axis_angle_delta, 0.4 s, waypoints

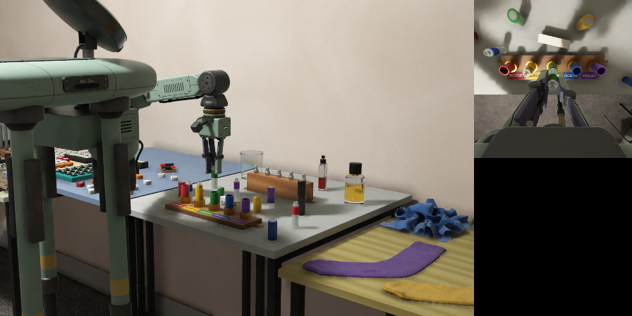R 502 -119 144, 0 0 -100, -9 -100 0, 16. Base. Camera -848 -1199 512, 79 58 -19, 60 -80 0

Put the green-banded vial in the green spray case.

position: 0.0 0.0 -0.7; rotation: -0.53 0.71 0.45 0.1; gripper: 0.0
base: 0.0 0.0 0.0
